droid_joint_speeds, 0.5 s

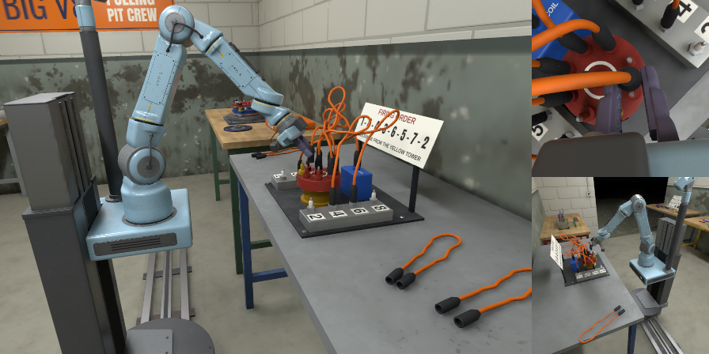R joints -23 18 -38 124 -80 12 100, 544 -143 1026, 54 -45 -71, -64 -77 1, 17. Torso joints 487. Base. Camera 196 -1083 1297, 21 92 -33, 97 -23 -3

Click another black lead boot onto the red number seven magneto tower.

[0.07, 0.03, 0.06, -0.05, 0.09, 0.00, -0.09, 1.00, 0.000, 0.000, 0.000, 0.000]
